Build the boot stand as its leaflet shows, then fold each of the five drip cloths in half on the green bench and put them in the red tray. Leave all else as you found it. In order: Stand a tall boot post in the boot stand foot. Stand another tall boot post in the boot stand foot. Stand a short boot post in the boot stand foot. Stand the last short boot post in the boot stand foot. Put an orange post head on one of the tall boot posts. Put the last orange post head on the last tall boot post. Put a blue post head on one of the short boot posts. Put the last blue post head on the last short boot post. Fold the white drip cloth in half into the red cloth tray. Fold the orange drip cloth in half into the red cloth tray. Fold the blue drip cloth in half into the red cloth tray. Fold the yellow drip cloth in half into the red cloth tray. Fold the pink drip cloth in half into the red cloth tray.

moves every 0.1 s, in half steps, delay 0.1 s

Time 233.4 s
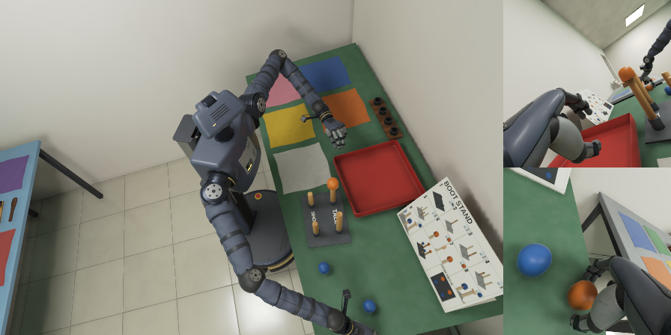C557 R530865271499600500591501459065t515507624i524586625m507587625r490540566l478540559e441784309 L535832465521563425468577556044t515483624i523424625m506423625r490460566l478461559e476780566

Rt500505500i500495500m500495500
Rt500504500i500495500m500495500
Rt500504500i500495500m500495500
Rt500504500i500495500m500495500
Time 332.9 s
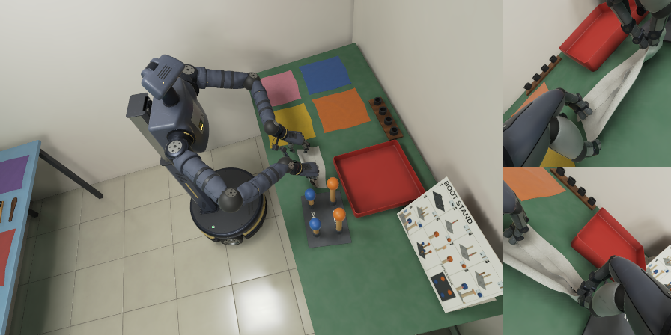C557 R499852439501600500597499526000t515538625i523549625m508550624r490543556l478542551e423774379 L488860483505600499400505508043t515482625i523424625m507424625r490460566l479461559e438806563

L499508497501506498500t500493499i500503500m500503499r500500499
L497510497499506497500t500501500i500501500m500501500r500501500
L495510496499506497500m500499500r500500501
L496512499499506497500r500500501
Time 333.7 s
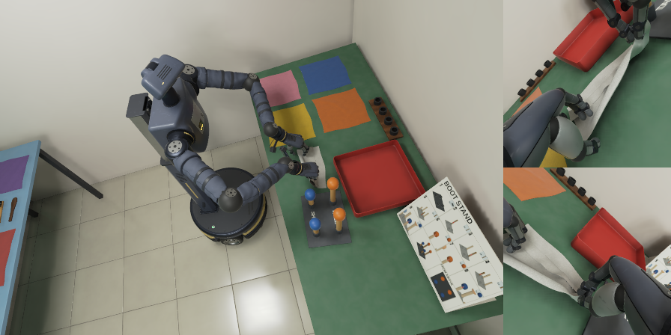C557 R499852439501600500597499526000t515538625i523549625m508550624r490543556l478542551e423774379 L487865482508600498402508516038t515479624i523427625m507426625r490460566l479461559e436809564

L501510498
hold
hold
hold
hold
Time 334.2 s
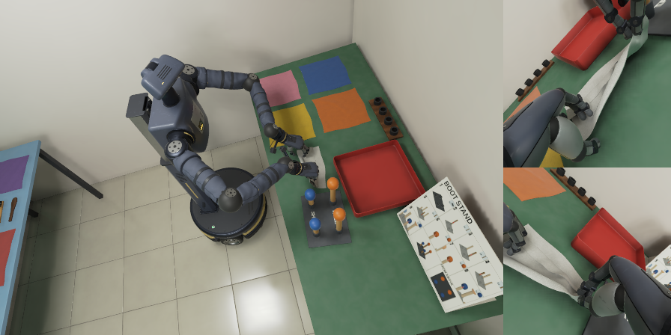C557 R499852439501600500597499526000t515538625i523549625m508550624r490543556l478542551e423774379 L488867482508600498402508517038t515480624i523427625m507426625r490460566l479461559e437809564

L504502500t500496500i500505500m500505500
L509502499
L513504499501500498500i500505500
L513504499t500495500i500505500m500505500
L513504500500500500500i500505500
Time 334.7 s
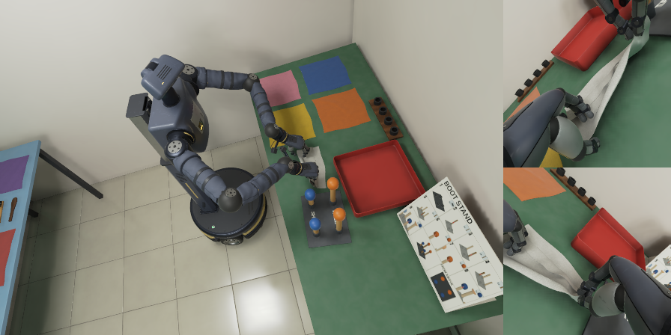C557 R499852439501600500597499526000t515538625i523549625m508550624r490543556l478542551e423774379 L489867481508600498402508517033t515479624i523432625m507431625r490460566l479461559e437809563

L511504500501500503500i500505500m500505500
L508504501500500504500t500494500i500505500m500505500
L506502500500500504500t500493500i500505500m500505500
L504500501502500505500i500505500m500505500
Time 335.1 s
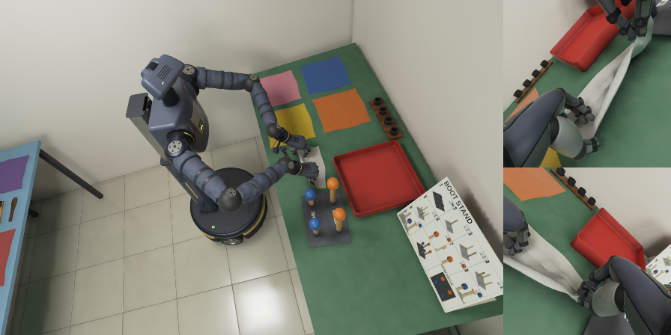C557 R499852439501600500597499526000t515538625i523549625m508550624r490543556l478542551e423774379 L491867481506600499402506517026t515478625i523438625m507436625r490460566l479461559e437808562

L504500501502500505500t500493499i500505500m500505500
L502498501500500506500t500494500i500505500m500505500
L500496500500500506500t500494500i500506500m500505500
L500496500t500495500i500506500m500505500
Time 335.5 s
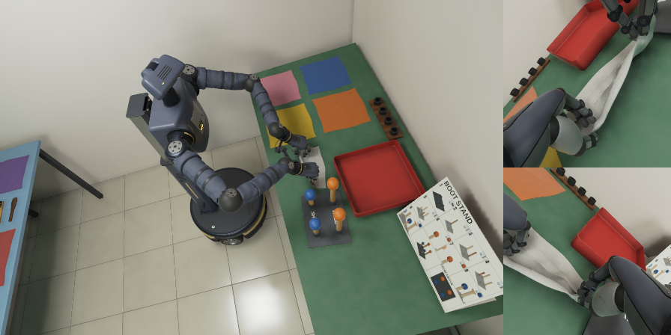C557 R499852439501600500597499526000t515538625i523549625m508550624r490543556l478542551e423774379 L491867481502600499402502517012t515470624i524443626m507442625r490460566l479461559e438807562

Lt500494500i500507499m500505500
Lt500494500i500507499m500505500
Lt500494500m500505500
Lt500493500m500505500
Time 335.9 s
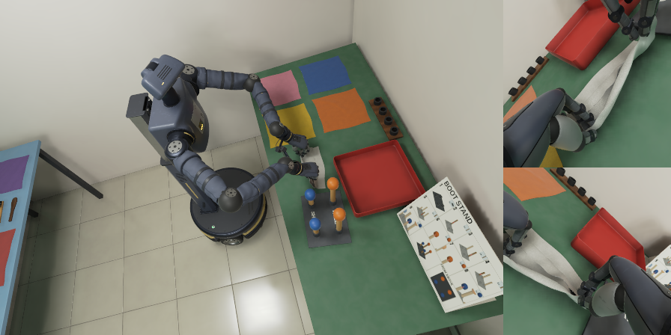C557 R499852439501600500597499526000t515538625i523549625m508550624r490543556l478542551e423774379 L491866481500600500401500517000t515464625i524450626m507448625r490460566l479461559e438807561

hold
Lt501484495i498507498m499507497r500500498
Lt503472489i496512495m498513493r500500497l500500498
Lt504464483i494516493m497517490
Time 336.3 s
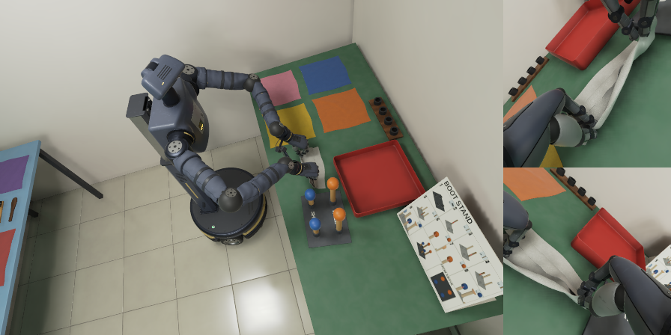C557 R499852439501600500597499526000t515538625i523549625m508550624r490543556l478542551e423774379 L491866481500600499401500517000t515463626i525451625m507450627r490460566l479461559e438807561

Li493515493r500500497l501500497
Li493513494r500500497
L499500502i494515493r500500497l501499497
Lr500500497
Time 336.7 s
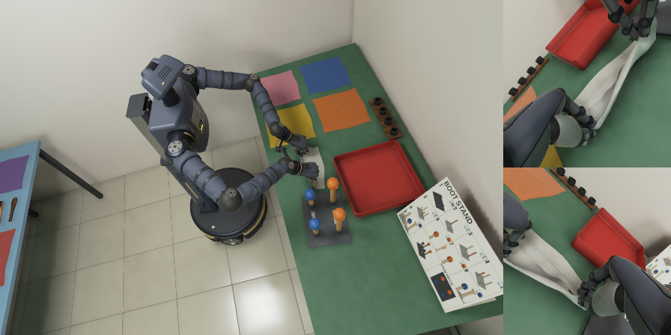C557 R499852439501600500597499526000t515538625i523549625m508550624r490543556l478542551e423774379 L491866481500600499401500517000t514462626i523452625m507451626r490460563l479461557e438807561

Lr500500497l500500498
Li494514493l500500498
Lr500499497l500500498
R500498500 L500498500l500499498
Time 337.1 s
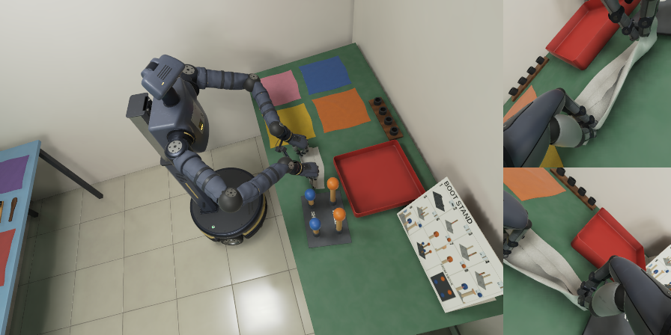C557 R499852439501600500597499526000t515538625i523549625m508550624r490543556l478542551e423774379 L491866481500600499401500517000t515462626i525453625m507451627r490460559l479461554e438807561

R502494501502498501500 L499492502502500501500
R506488502 L501484503r499499499l500499499
R506484500500496500500 L503476503l500499499
R507482503e507484505 L507470505r499499499
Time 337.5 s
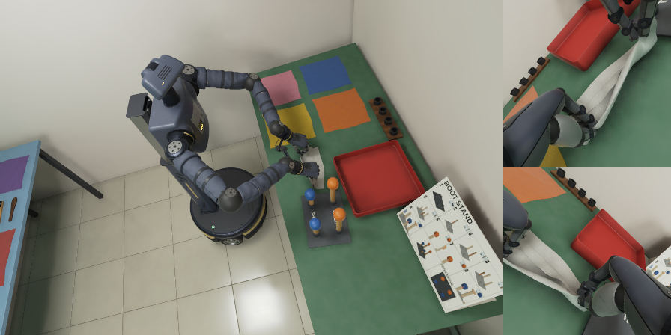C557 R500851440500600500596500527000t515538625i523549625m508550624r490543556l478542551e423773379 L491864482500600500401500517000t514462625i524452625m507451626r490459557l479460552e438806561

R511478504500496500500 L509464505r500498499l500499499
R513474505499494502500 L509458505
R513476505499494502500 L509458505
R513474505500494500500 L512456507
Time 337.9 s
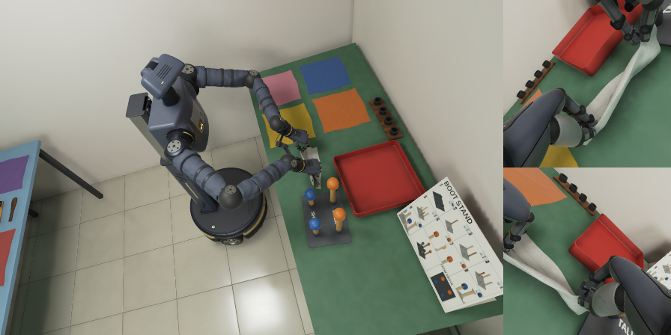C557 R502847440500600500595500530000t515538625i523549625m508550624r490543556l478542551e424770380 L493857483500600500401500517000t514462625i524452625m507451626r490457556l478458551e439802563

R513474505 L512456507500498500500
R515474506500496500500 L514456508e511472504
R515474506500494500500 L514458509
R516474504 L517460511
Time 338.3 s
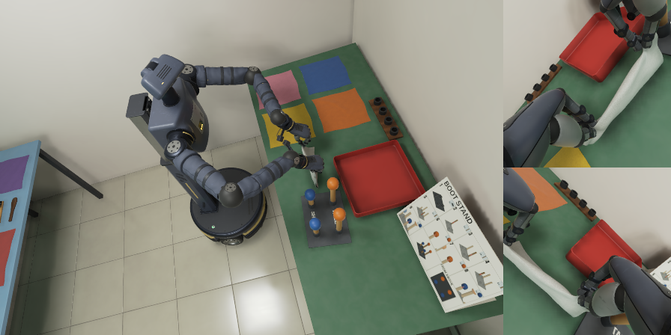C557 R505841441500600500594500534000t515538625i523549625m508549624r490543556l478542551e426768382 L496847484500600500401500516000t514462625i524452625m507451626r490457556l478458550e441797564

R515476506500496500500 L518460509
R517476506e507488509 L519460507
R517476506500498500500e507488509 L521462508500498500500
R513478505500498500500e507488509 L518466509
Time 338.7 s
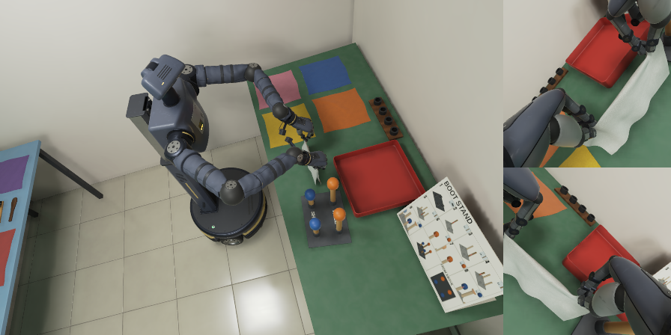C557 R509835443500600500593500537000t515538625i523549625m508549624r490543556l478542551e427766383 L500838486500600500401500516000t514462625i524452625m507451626r490457556l478458550e443793565

R511484504500498500500 L514470508
R509486504500498500500 L511476506
R507488503 L509482504
L506488502
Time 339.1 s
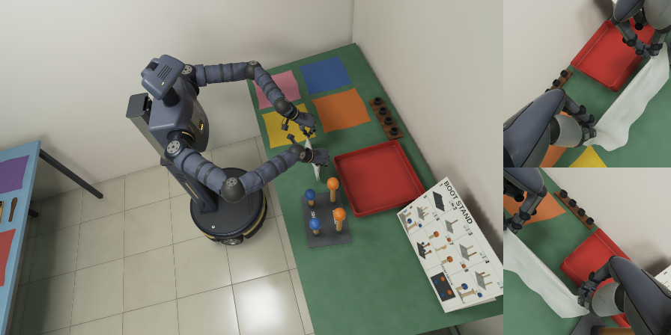C557 R511832444499600500593500538000t515538625i523549625m508549624r490543556l478542551e428764385 L502833487500600500401500515000t514462625i524452625m507451626r490457556l478458550e443789565

R502498501
hold
hold
hold
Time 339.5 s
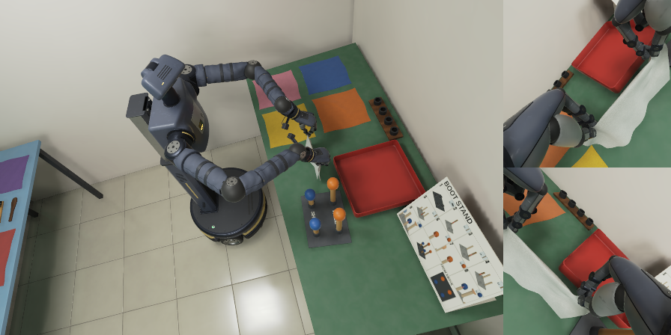C557 R512831444499600500593500538000t515538625i523549625m508549624r490543556l478542551e429764385 L503831488500600500401500515000t514462625i524452625m507451626r490457556l478458550e444789565

hold
hold
hold
hold
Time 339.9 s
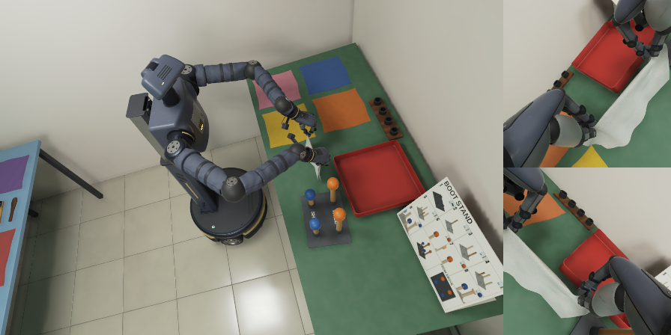C557 R512831444499600500593500538000t515538625i523549625m508549624r490543556l478542551e429764385 L503831488500600500401500515000t514462625i524452625m507451626r490457556l478458550e444789565

hold
hold
hold
hold
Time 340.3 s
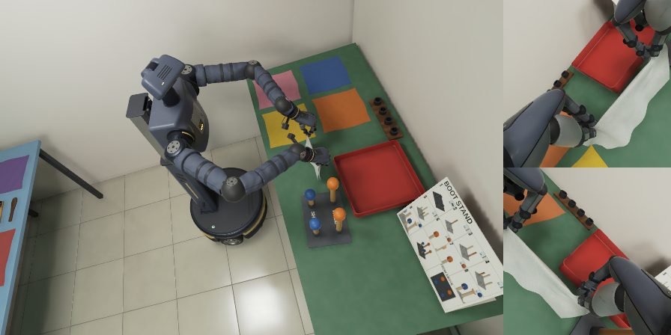C557 R512831444499600500593500538000t515538625i523549625m508549624r490543556l478542551e429764385 L503831488500600500401500515000t514462625i524452625m507451626r490457556l478458550e444789565

hold
hold
R502504501501500498500 L502504501500496500500
R504512501 L504508501501494498500
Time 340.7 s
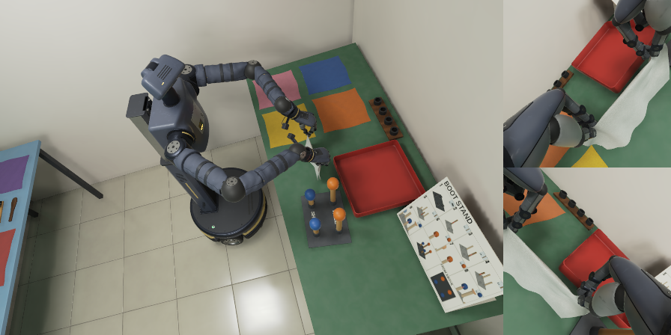C557 R512831444499600500593500538000t515538625i523549625m508549624r490543556l478542551e429764385 L503831488500600500401500515000t514462625i524452625m507451626r490457556l478458550e444789565

R504520500501502496500 L504514501501494498500
R503524499500502494500 L506516502501492496500
R492526499501502492500 L502520501502488494500
R480526497501500492500 L496524500500488494500
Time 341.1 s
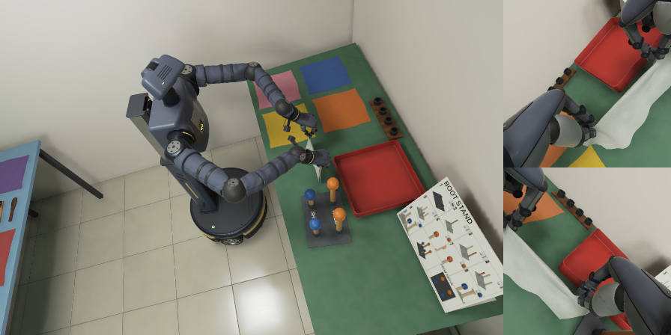C557 R513835444502600501593497537000t515538625i523549625m508549624r490543556l478542551e429766385 L504834488501600500401501510000t514462625i524452625m507451626r490457556l478458550e443790563

R471522493502500490500 L482524497501494492500
R466520494502500490500 L470520495502498490500e495512507
R466520494501500492500 L464520493502500490500e496512505
R470522495503500493500 L465522495501500492500e495514507
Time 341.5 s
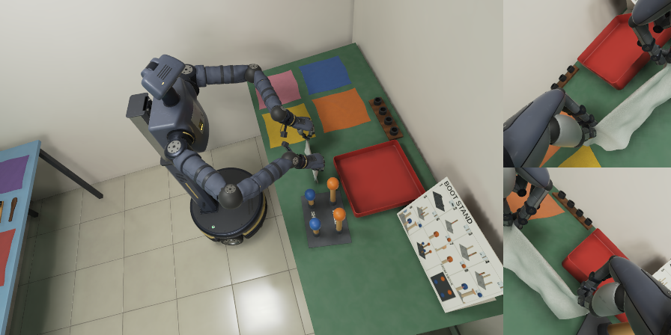C557 R507841443510599502593490537000t515538625i523549625m508549624r490543556l478542551e425769381 L500839487508600502400508505000t514462625i524452625m507451626r490457556l478458550e443793563

R472524496502500494500 L467524496503500493500e495518502
R472524496500500494500 L470524495503500493500e495516502
R470524495500500494500 L468526494501500492500e496516500
R470524495503500493500 L468526494500500494500
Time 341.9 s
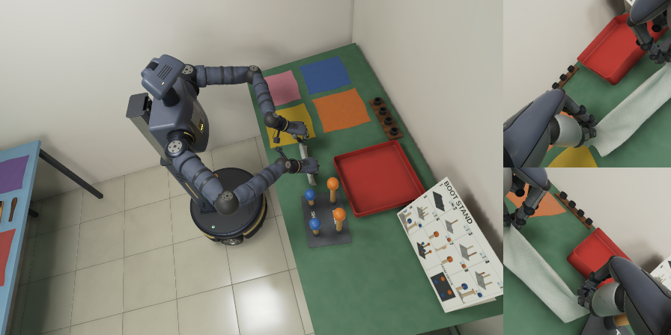C557 R501846442515599503592485536000t515538625i523549625m508549624r490543556l478542551e420773376 L494845486514599503401514505000t514462625i524452625m507451626r490457556l478458550e441796564

R472524494503500493500 L470526495500500494500
R472526494500500494500 L470526495503500493500
R472524496500500494500 L468528494503500493500
R470526495500500494500 L470526495500500494500
